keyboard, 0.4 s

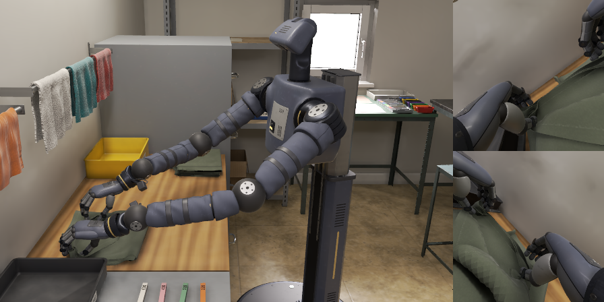R -429 692 1302, -36 92 -17, -83 -40 -39, 24, tips 15 27 124, 21 67 125, 4 67 125, -12 67 121, -28 69 110. L -425 695 1105, -49 87 1, 87 49 -2, 23, tips 15 -28 124, 21 -66 125, 4 -66 125, -13 -67 122, -28 -69 109. Base. Camera 731, 0 33 94, 100 -1 0

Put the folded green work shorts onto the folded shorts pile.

R> a33 w8 k1 j3 z2 L> a28 r4 s3 q2 j5 z3
